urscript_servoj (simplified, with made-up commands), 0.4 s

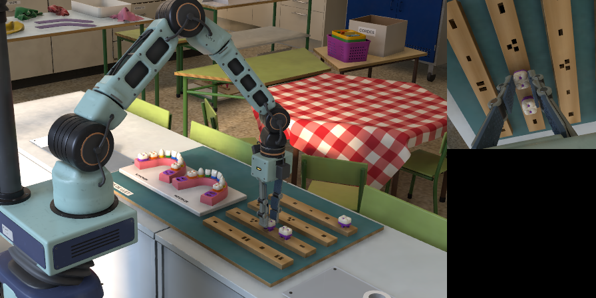R joints -3 44 -20 101 22 38 -118, 520 -107 61, -1 -1 -100, 100 -1 -1, 27. Torso joints 331. Base. Camera -650 -1184 882, 63 68 -37, 74 -67 2
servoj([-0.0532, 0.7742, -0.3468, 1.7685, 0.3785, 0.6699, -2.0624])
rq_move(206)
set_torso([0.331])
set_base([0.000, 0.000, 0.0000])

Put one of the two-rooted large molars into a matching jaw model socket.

servoj([-0.0610, 0.7366, -0.3569, 1.7714, 0.3577, 0.7027, -2.0555])
rq_move(219)
set_base([0.000, 0.000, 0.0001])
